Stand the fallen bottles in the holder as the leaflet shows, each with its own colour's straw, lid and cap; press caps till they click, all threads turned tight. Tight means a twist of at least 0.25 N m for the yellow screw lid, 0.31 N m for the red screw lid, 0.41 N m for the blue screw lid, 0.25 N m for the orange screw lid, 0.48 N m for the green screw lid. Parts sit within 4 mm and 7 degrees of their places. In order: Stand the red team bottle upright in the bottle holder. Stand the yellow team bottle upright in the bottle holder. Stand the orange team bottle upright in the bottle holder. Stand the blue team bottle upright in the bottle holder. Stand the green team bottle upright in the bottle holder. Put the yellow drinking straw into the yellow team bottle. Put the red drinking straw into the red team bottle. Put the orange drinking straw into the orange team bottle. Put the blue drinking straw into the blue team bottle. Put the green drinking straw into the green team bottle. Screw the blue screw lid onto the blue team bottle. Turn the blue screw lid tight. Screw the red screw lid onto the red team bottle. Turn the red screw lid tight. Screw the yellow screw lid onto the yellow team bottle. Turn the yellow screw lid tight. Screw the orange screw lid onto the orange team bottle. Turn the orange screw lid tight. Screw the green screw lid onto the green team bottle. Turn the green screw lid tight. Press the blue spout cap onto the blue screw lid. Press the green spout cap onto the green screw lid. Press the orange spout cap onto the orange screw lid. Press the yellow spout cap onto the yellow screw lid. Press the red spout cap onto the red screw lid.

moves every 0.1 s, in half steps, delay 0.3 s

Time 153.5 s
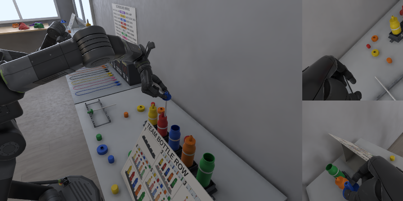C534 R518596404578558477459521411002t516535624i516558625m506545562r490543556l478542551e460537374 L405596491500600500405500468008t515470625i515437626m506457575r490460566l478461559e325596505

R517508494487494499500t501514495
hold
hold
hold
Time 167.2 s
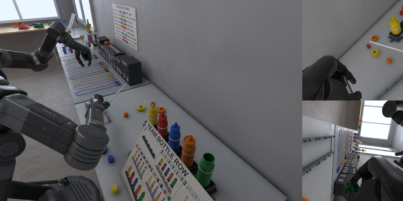C534 R438639447539552576416485553003t515534624i516557625m507545563r489543556l478541551e456591330 L405596491500600500405500468008t515470625i515437626m506457575r490460566l478461559e325596505

R589454428500470483500
R591452426495470482500
R591452426491470480500
R588452429487470479500
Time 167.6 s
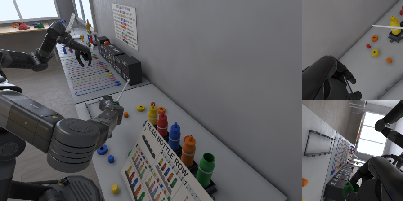C534 R455630432527545585406492534003t515534624i516557625m507545563r489543556l478541551e457575317 L405596491500600500405500468008t515470625i515437626m506457575r490460566l478461559e325596505

R585452432484468476500
R582452438481470476500
R578454442480472475500
R571458449477474475500
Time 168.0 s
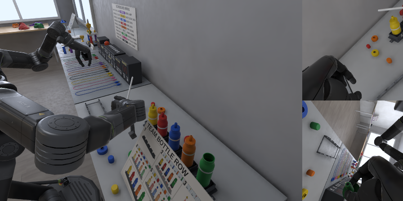C534 R472621417515548587401507514003t515534624i516557625m507545563r489543556l478541551e455567312 L406595491500600500405500468008t515470625i515437626m506457575r490460566l478461559e325596505

R566460452476476474500
R562462457474478472500
R559462459474478472500
R556464462473478474500
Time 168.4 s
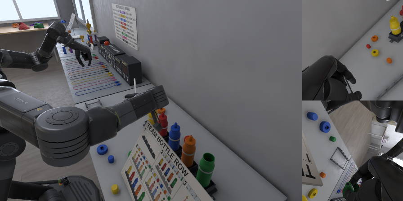C534 R486613405507557582403523493003t515534624i516557625m507545563r489543556l478541551e456564313 L406595491500600500405500468008t515470625i515437626m506457575r490460566l478461559e325596505

R550466465473478474500
R549468467471480472500
R548468468473480471500
R545470471473482471500
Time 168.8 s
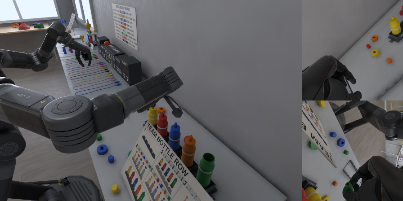C534 R498607396506569572411536473003t515534624i516557625m507545563r489543556l478541551e459560319 L405596491500600500405500468008t515470625i515437626m506457575r490460566l478461559e325596505

R543470472473482471500
R542472474471482472500
R539472474471482472500
R538474475471484472500e502474518
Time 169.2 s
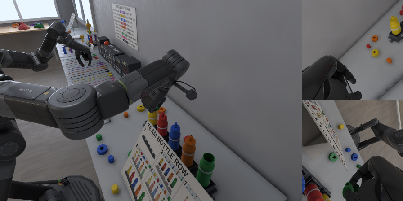C534 R507602388511580559423545454003t515534624i516557625m507545563r489543556l478541551e461556324 L406596491500600500405500468008t515470625i515437626m506457575r490460566l478461559e325596505

R538472475471484469500
R538472475471484469500
R535474473473484471500
R536474471471484472500
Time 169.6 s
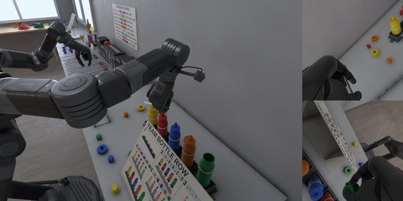C534 R516597381520587545438547437003t515534624i516557625m507545563r489543556l478541551e462552328 L406595491500600500405500468008t515470625i515437626m506457575r490460566l478461559e325596505

R536476471471486472500
R535476473470486471500
R535476473471486469500
R536474471471486469500
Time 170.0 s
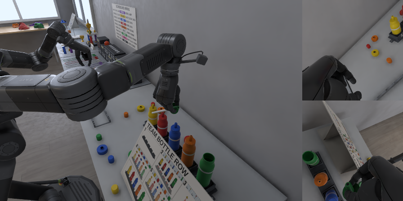C534 R524593375533589531455544422003t515534624i516557625m507545563r489543556l478541551e462549330 L405596491500600500405500468008t515470625i515437626m506457575r490460566l478461559e325596505

R538474467473486471500
R539474465473486471500
R539476465473486471500
R542476465473486471500
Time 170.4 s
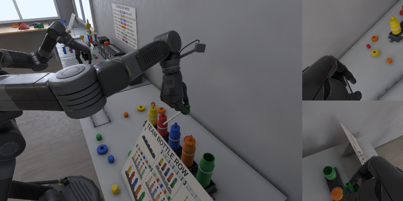C534 R532588369548586518471534411003t515534624i516557625m507545563r489543556l478541551e462547330 L405596491500600500405500468008t515470625i515437626m506457575r490460566l478461559e325596505

R543476464471488469500
R547478460471488469500
R547482460473488471500
R542498463474488472500
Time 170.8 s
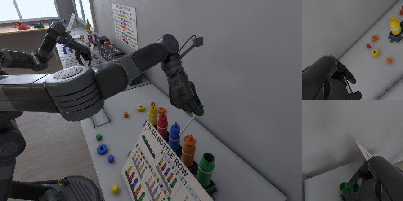C534 R541584361562578507485521403003t515534624i516557625m507545563r489543556l478541551e461547328 L405595491500600500405500468008t515470625i515437626m506457575r490460566l478461559e325596505

R533514471477490475500e497512489
R517516483486494483500e499504496
Re499498499
R497496500
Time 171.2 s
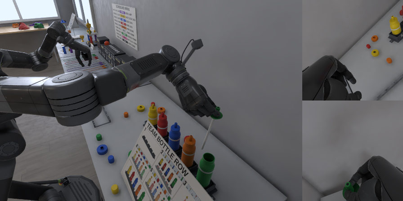C534 R551582353576565500496504400003t515534624i516557625m507545563r489543556l478541551e461548326 L406595491500600500405500468008t515470625i515437626m506457575r490460566l478461559e325596505

hold
hold
R496502501
R494510500500500497500
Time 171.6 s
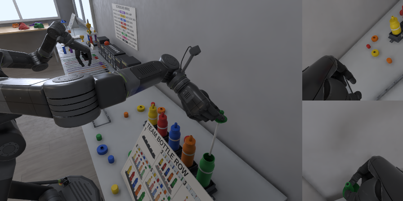C534 R553583352579561498498500400003t515534624i516557625m507545563r489543556l478541551e460549325 L405595491500600500405500468008t515470625i515437626m506457575r490460566l478461559e325596505

R494528500
R494546500
R496566501
R496580501
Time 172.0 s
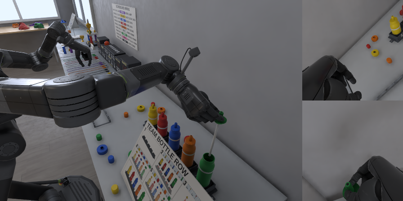C534 R553585352579561498498500400003t515534624i516557625m507545563r489543556l478541551e460549325 L406596491500600500405500468008t515470625i515437626m506457575r490460566l478461559e325596505

R497594500
R497598500
R497590500
R496578501
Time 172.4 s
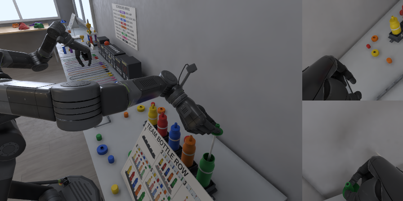C534 R553599352580561498498500400003t515534624i516557625m507545563r489543556l478541551e461553326 L405596491500600500405500468008t515470625i515437626m506457575r490460566l478461559e325596505

R496564499
R496556499
R497544500
R496538501
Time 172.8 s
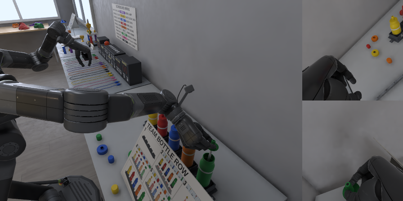C534 R553617352580560498497500400003t515534624i516557625m507545563r489543556l478541551e463559330 L406596491500600500405500468008t515470625i515437626m506457575r490460566l478461559e325596505

R496530501
R496524499
R497518497
R497516500
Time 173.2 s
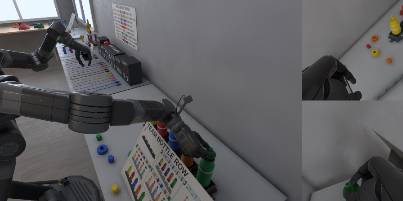C534 R553627352580561498498500400003t515534624i516557625m507545563r489543556l478541551e464563333 L405596491500600500405500468008t515470625i515437626m506457575r490460566l478461559e325596505

hold
hold
hold
R497500500
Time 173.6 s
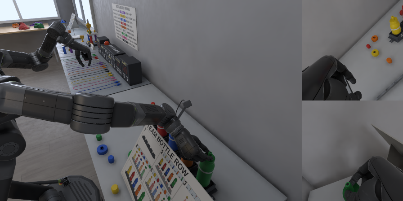C534 R553631352580560498497500400003t516534624i516557625m507545563r489543556l478541551e464566335 L405596491500600500405500468008t515470625i515437626m506457575r490460566l478461559e325596505

hold
Rt501507498i501493498
R497498500499498501500t499500500i500499500
Rt500499500i500501500
R497498500500498500500t500498500i500501500
Rt500498500i500502500
R497496500t499497500i499502500
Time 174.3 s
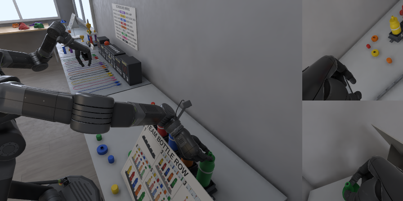C534 R553631352579561498498500400004t516533624i516558626m507545563r489543556l478541551e464566335 L405596491500600500405500468008t515470625i515437626m506457575r490460566l478461559e325596505

Ri499503500
hold
hold
hold
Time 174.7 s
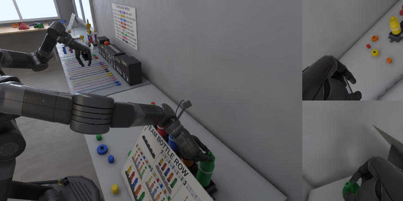C534 R553631352580561499499500400007t516530624i516560625m507545563r489543556l478541551e464566334 L406595491500600500405500468008t515470625i515437626m506457575r490460566l478461559e325596505

Ri500501500
Ri500501499
R494496500
Ri500499500
R496496501
hold
Ri499500500m500500501
R494492500t500499500i500502500m500500502r500499502l500499501
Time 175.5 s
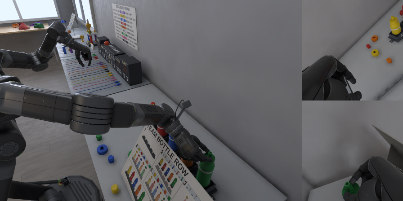C534 R553631352579561499499500400009t516530624i515562625m507545563r489543556l478541551e464565334 L406596491500600500405500468008t515470625i515437626m506457575r490460566l478461559e325596505

R480468500
R463440501i500502500m500500502r500500503l501498502e492464462
R455424501m499501504r500500504l501499505
R458432501m499499506r500500504
R473456499m500500504r500500503
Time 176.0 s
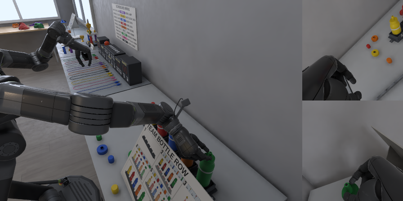C534 R551627352579561499499500400011t515529624i515564625m507545565r490542557l478540552e464565333 L406596491500600500405500468008t515470625i515437626m506457575r490460566l478461559e325596505

Rm500500502r500498504l500500502
Rm500500502r500498504
Rm500500502l501500502
Rm500500502l501500502
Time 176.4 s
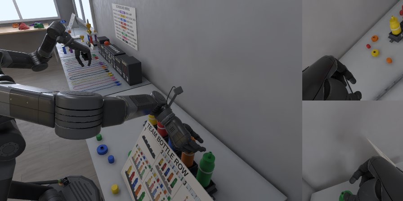C534 R544617352579561499499500400011t515529624i515565625m506544570r490542562l478539556e461558325 L405595491500600500405500468008t515470625i515437626m506457575r490460566l478461559e325596505

Rt500499500i500502500m500500502
Rt499490502i500512502m499500512
Rt499476502i502525502m498509532
Rt500468500i505533500m498536548
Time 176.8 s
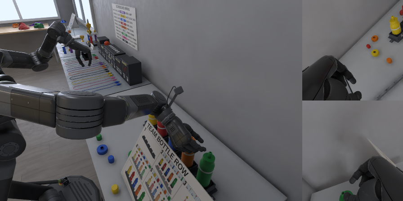C534 R545617353579561499499500400011t515529624i515565625m506544572r490541566l479539559e461558325 L406596491500600500405500468008t515470625i515437626m506457575r490460566l478461559e325596505

Rt501470497i505525498m500558538
Ri506516497m502544518
Rm502527501
Rm501511499
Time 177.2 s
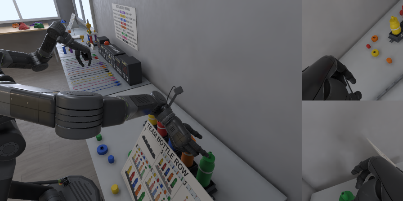C534 R544617352580561499499500400065t515501626i519596627m504565618r490541566l479539559e461558325 L405596491500600500405500468008t515470625i515437626m506457575r490460566l478461559e325596505

hold
R490496519503498506500t500505501i501494501m500494500
R478494551506496514500t500511501i500489501m500492500
R466492587512494525500t500508501i500491500m500495500
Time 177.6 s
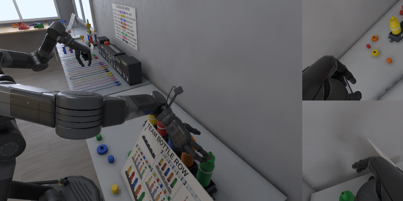C534 R544617353579561499499500400096t515488623i523605624m506605625r490541566l479539559e461558325 L405596491500600500405500468008t515470625i515437626m506457575r490460566l478461559e325596505

R459490611515492534500t499505500i500500499m500495500
R458490621516492541500t499500500i500502499m500499500
R455490627516494544500t500505500i500499500m500497500
R453494624518496545500t500501500i500499500
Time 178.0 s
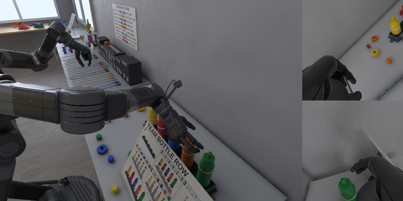C534 R540617364572569505501505400084t516498624i523594626m506598625r490541566l479539559e462557328 L406595491500600500405500468008t515470625i515437626m506457575r490460566l478461559e325596505

R448496622519498544500t500504500i500499500m500497500
R440504611518500542500t500499500m500499500
R425512603515502539500e503500575
R408524586512504539500t500498500
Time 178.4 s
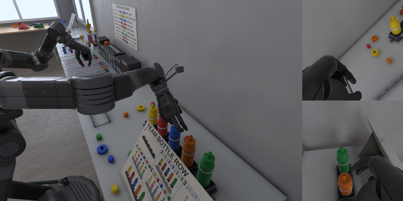C534 R531616389548586516501518402080t515501624i523595626m506595625r490541566l479539559e465555342 L405596491500600500405500468008t515470625i515437626m506457575r490460566l478461559e325596505

R395530563510508535500
R385542536508512532500
R379550513505514530500
R380554495502518527500
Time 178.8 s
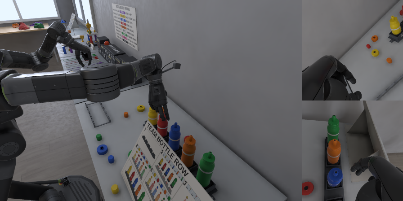C534 R515620409525594524493527404080t515500624i523594626m506594625r490541566l479539559e466555356 L405596491500600500405500468008t515470625i515437626m506457575r490460566l478461559e325596505

R380556484499520524500
R381558479496524521500
R379558478492526517500
R377558478489528514500e498528493
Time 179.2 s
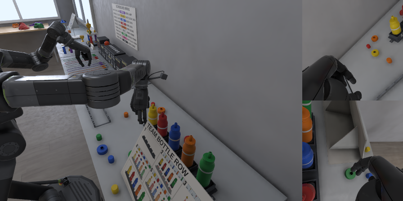C534 R491630412509596526478527406080t515499624i523594625m506594625r490541566l479539559e466560355 L405595491500600500405500468008t515470625i515437626m506457575r490460566l478461559e325596505

R377558478485530513500e497530503
R378558479485530510500e497530511
R379560481482530507500e496538516
R387560482482528505500
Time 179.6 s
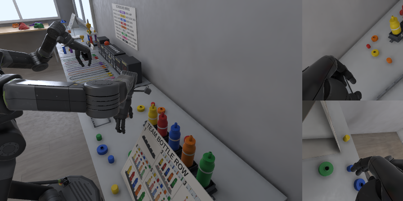C534 R468642408502598519459518411080t515499624i523594625m506594625r490541566l479539559e466566352 L405596491500600500405500468008t515470625i515437626m506457575r490460566l478461559e325596505

R396556483483526503500
R421554487487520502500
R445556491490516502500
R469546495493512502500
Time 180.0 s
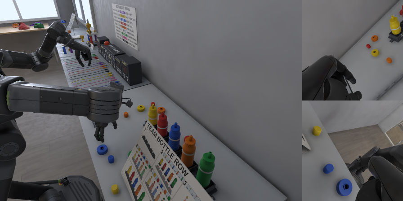C534 R445654405501600507442506419080t515499624i523594625m506594625r490541566l479539559e465573355 L405596491500600500405500468008t515470625i515437626m506457575r490460566l478461559e325596505

R486524497
R496504499
hold
hold
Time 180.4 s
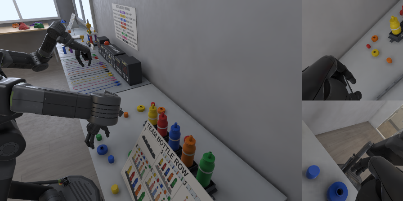C534 R435664403500600500433500425080t515499624i523595625m506594625r490541566l479539559e464581359 L405596491500600500405500468008t515470625i515437626m506457575r490460566l478461559e325596506

hold
hold
R500498500
R501500499
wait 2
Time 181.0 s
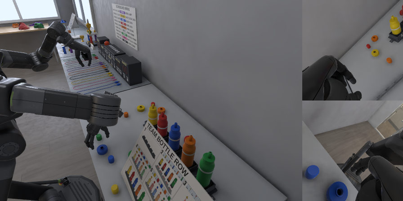C534 R435664403500600500433500425080t515499624i523595625m506594625r490541566l479539559e463581359 L405596491500600500405500468008t515470625i515437626m506457575r490460566l478461559e325596505

hold
R497522500t500502500i500498500m500497500
R497546500t500505500i500496500m500495500
R499558499i500496500m500495500
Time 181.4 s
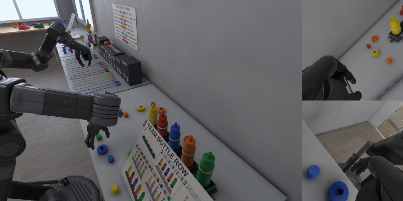C534 R435664403500600500433500425080t515499624i523595625m506594625r490541566l479539559e463581359 L405596491500600500405500468008t515470625i515437626m506457575r490460566l478461559e325596505

R499552499t500504500i500495500m500495500
R499544499t500504500i500495500m500495500
R499536499t500504500i500495500m500495500
R499522499t500504500i500495500m500495500
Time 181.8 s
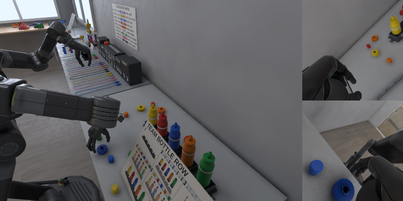C534 R435673403500600500433500425071t515504624i523590625m506589625r490541566l479539559e462585360 L405596491500600500405500468008t515470625i515437626m506457575r490460566l478461559e325596505

Rt500504500i500495500m500495500
Rt500504500i500495500m500495500
Rt500504500i500495500m500495500
Rt500504500i500495500m500495500
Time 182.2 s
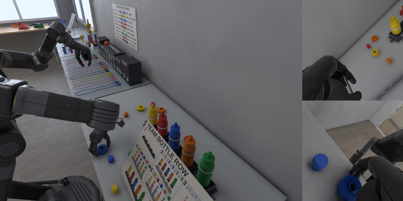C534 R435680403500600500433500425060t515508624i523584625m506583625r490541566l479539559e461589362 L405596491500600500405500468008t515470625i515437626m506457575r490460566l478461559e325596505

Rt500504500i500495500m500499500
Rt500500499i501500500
Rt501515498i500494499m500494498r500500499l500500499
R499498499499500499500t502529494i499487497m500486496r500500497l500500497
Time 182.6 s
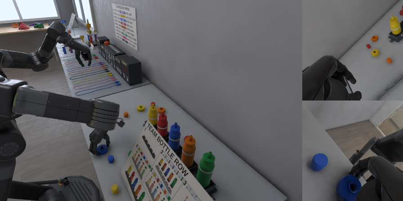C534 R435680403500600500433500425052t515511625i523578626m506578625r490541566l479539559e461589362 L405596491500600500405500468008t515470625i515437626m506457575r490460566l478461559e325596505

Rt503539490i498481496m500481494l501500497
Ri498481496r500500497
R500484500t503539489i498479495m499480494r500500497l501501498
R500460500i498479496l501501498
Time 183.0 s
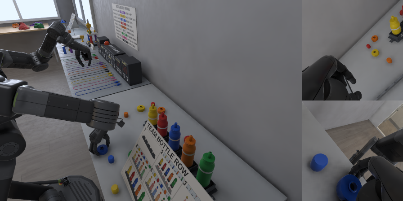C534 R435679403500600500433500425049t515514624i524577625m506577625r490540564l478539557e461589362 L405596491500600500405500468008t515470625i515437626m506457575r490460566l478461559e325596505

R500438500r500500497l500500498
R499430499m500481494l500500498
R499432499r500501497l500500498
R497438500e510464490
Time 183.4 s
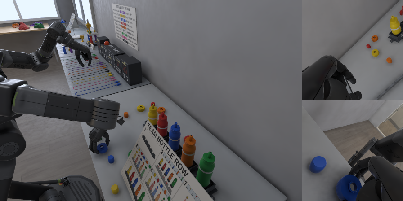C534 R435675403500600500433500425048t515514624i524577625m505576625r490540561l479540555e461588362 L405596491500600500405500468008t515470625i515437626m506457575r490460566l478461559e325596505

R499452499r500501498l500501498
hold
hold
Rr500501499l500501500
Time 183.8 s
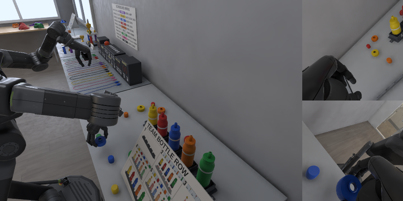C534 R435662403500600500433500425048t515514624i524576625m505576625r490541558l479540552e463581359 L405595491500600500405500468008t515470625i515437626m506457575r490460566l478461559e325596505

hold
B501499500
B506495500
B517486500
B529476500
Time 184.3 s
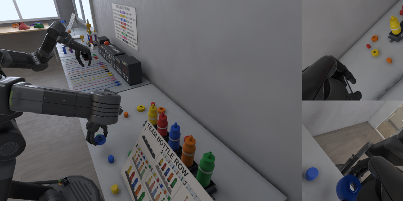C534 R435661403500600500433500425048t515514624i524576625m505576625r490542556l478542551e464579358 L405596491500600500405500468008t515470625i515437626m506457575r490460566l478461559e325596505

B538468500
R513504501500500503500 B544463500
R506500500 B547461500
B544464500
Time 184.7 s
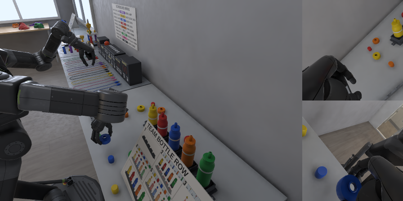C534 R444660404501600500434500425048t515514624i524576625m505576625r490542556l478542551e472579359 L414595492501600500405501468008t515470625i515437626m506457575r490460566l478461559e333596506

B537469500
B526478500
B513488500
hold
